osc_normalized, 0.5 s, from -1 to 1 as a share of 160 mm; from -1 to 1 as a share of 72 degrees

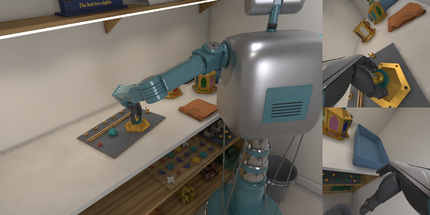R 399 -253 142, 0 0 -100, 100 0 0, 96, tips 15 -12 123, 21 106 124, 4 106 125. L 205 603 55, -5 1 -100, -93 38 6, 63, tips 15 -8 125, 21 -87 125, 4 -86 126. Base. Camera -878 512 733, 87 -4 -50, -8 -100 -6

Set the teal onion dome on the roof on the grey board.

[0.000, 0.000, 0.000, 0.000, 0.000, 0.000, -1.00, 0.000, 0.000, 0.000, 0.000, 0.000, 0.000, 0.000, 0.000, 0.000, 0.000, 0.000, 0.140, 0.000, 0.000, 0.000, -0.20, -0.001, -0.027, 0.000, -0.003, 0.016, 0.000, 0.000, 0.011, 0.000, 0.000, 0.000, 0.000]
